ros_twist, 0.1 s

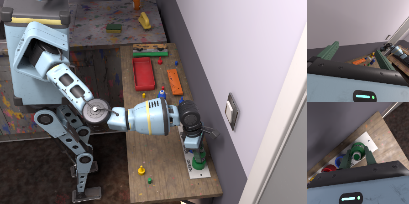R 522 -642 972, 24 -16 -96, -54 -84 1, 37. L 473 211 1313, 68 -73 -11, -72 -68 13, 110. Base. Camera 178 -1293 1898, 18 72 -68, 97 -24 0

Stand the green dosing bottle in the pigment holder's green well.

right_twist: {linear: {x: 0.000, y: 0.000, z: 0.000}, angular: {x: 0.00, y: 0.00, z: 0.00}}
right_gripper: {position: 0.052}
left_twist: {linear: {x: 0.000, y: 0.000, z: 0.000}, angular: {x: 0.00, y: 0.00, z: 0.00}}
left_gripper: {position: 0.110}
cmd_vel: {linear: {x: 0.000, y: 0.000}, angular: {z: 0.00}}
